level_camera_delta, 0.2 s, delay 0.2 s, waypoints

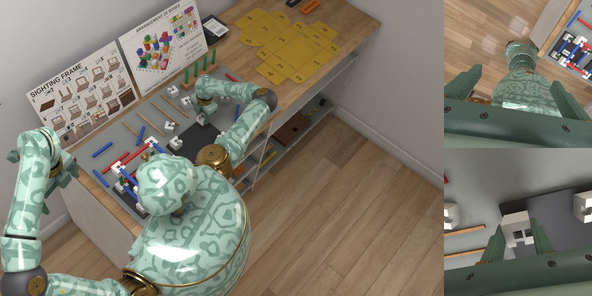R 50 1537 1175, 0 100 0, 74 0 -68, 38. L -327 1056 546, 0 100 0, 45 0 89, 110. Base. Camera 1612, 7 83 55, 100 -9 0

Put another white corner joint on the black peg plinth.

R501508501500499500490 L500500500500500500500 B500500500
